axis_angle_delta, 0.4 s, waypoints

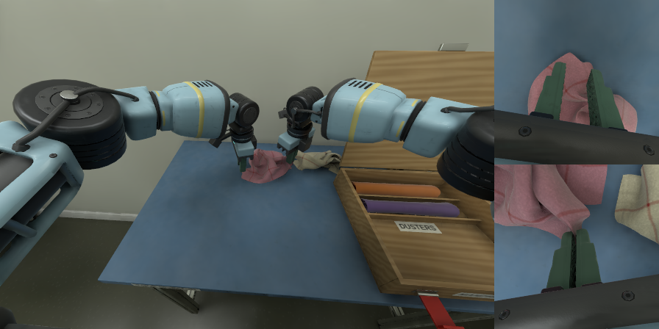R 659 -106 80, 14 -1 -99, 66 -74 11, 2. L 633 63 62, 6 3 -100, 94 34 7, 23. Base. Head 5 42. Camera 207 7 451, 74 6 -67, 9 -100 0

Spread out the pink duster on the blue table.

right position: 0.0 0.0 0.0; rotation: 0.17 -0.28 -0.94 0.1; gripper: 0.1
left position: -0.3 -1.0 -0.7; rotation: -0.09 0.07 0.99 17.5; gripper: 2.9
head: -0.1 0.0
